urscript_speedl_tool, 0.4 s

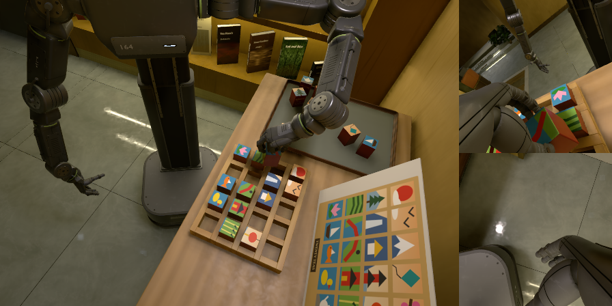R -521 1059 577, 62 61 49, -39 78 -48, 81, tips 13 -10 103, 18 89 104, 3 90 105, -11 90 102, -24 88 86. L 152 613 462, 0 100 0, 100 0 -6, 39, tips 12 -13 104, 20 -65 105, 5 -65 105, -8 -34 49, -18 -33 44. Base. Camera 1608, 4 81 59, 100 -4 0

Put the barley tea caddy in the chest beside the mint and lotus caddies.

speedl(in_tool([0.000, 0.001, 0.000, 0.00, 0.00, 0.00]), a=5) # right
rq_move(0) # right
set_thumb([0.000, 0.000, 0.000]) # right
set_index([0.000, 0.000, 0.000]) # right
set_middle([0.000, 0.000, 0.000]) # right
set_ring([0.000, 0.000, 0.000]) # right
set_little([0.000, 0.000, 0.000]) # right
speedl(in_tool([-0.070, -0.071, 0.020, 0.00, -0.01, 0.60]), a=5) # left
rq_move(179) # left
set_thumb([0.000, 0.000, 0.000]) # left
set_index([0.000, 0.000, 0.000]) # left
set_middle([0.000, 0.000, 0.000]) # left
set_ring([0.000, 0.000, 0.000]) # left
set_little([-0.001, -0.002, -0.002]) # left
set_base([0.000, 0.000, 0.000])
